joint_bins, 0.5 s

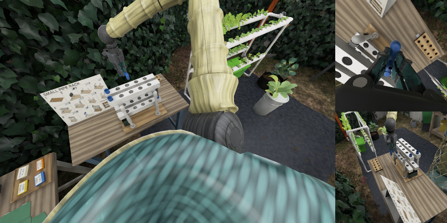R joints 133 47 30 99 -64 -63 24, 744 -398 359, 1 0 -100, 13 -99 1, 16. Torso joints 796. Base. Camera 81 -59 854, 34 -44 -83, -80 -60 -1

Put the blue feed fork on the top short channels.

149 104 131 151 148 129 216 0 129 128 128 128
